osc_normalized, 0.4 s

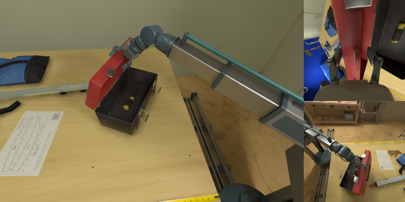R 988 -173 308, 72 3 -70, -69 -3 -72, 70. Base. Camera 611 403 775, 21 -63 -75, -93 -37 5

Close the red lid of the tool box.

[-0.431, -0.016, -0.267, 0.004, -0.107, -0.007, -0.46, 0.000, 0.000, 0.000]
